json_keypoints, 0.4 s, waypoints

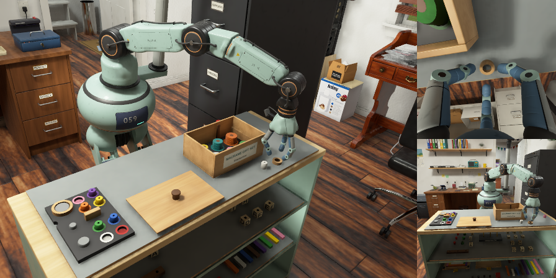R 612 293 855, 0 0 -100, 57 82 0, 46, tips 0 -31 147, 27 16 147, -27 15 147. Base. Camera 1260 -538 1506, -67 53 -52, 59 81 6
{"arm": {"points": [612.4, 292.9, 974.7, 593.5, 265.4, 854.7, 631.4, 319.9, 854.6], "thumb": [0.0, -31.3, 146.7], "index": [27.1, 15.6, 146.9], "middle": [-26.9, 15.5, 146.7]}, "base": [0.0, 0.0, 0.000]}

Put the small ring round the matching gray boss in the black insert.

{"arm": {"points": [612.2, 293.3, 951.8, 593.6, 266.3, 831.7, 632.0, 320.7, 831.9], "thumb": [0.0, -31.4, 146.6], "index": [27.2, 15.7, 146.8], "middle": [-27.1, 15.4, 146.6]}, "base": [-0.1, -0.2, 0.000]}
